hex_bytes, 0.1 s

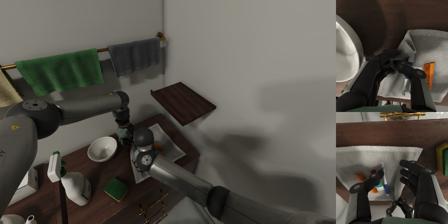R -105 643 337, -7 99 11, -80 1 -60, 37, tips 0 -28 145, 23 26 147, 0 26 147, -23 26 146. L -228 662 471, -4 100 -2, 83 5 55, 2, tips 0 11 144, 23 6 144, 0 -9 147, -23 2 144. Base. Head -8 42. Camera 706, 0 67 74, 100 0 0

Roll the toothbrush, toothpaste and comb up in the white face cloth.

7AE75E80E82A81079FB608008008008008008008008008008008008007FE8127F078C7D3801FFF800800800800800800800800800800800800800800800800800
